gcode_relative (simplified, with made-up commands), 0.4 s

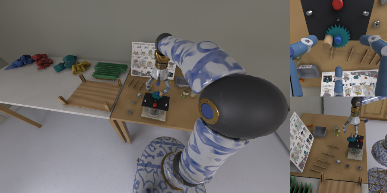R 433 128 210, 3 0 -100, 60 80 2, 89, tips 0 -53 146, 46 27 147, -45 27 146. Base. Camera 16 159 624, 63 7 -77, 11 -99 0

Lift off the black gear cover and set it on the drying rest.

G91 G1 X-0.3 Y-2.0 Z-7.0 A0.0 B0.0 C-0.1 S89.4
M100 (thumb) 0.0 1.6 0.0
M100 (index) -0.9 -1.1 0.1
M100 (middle) 1.6 -1.1 0.0
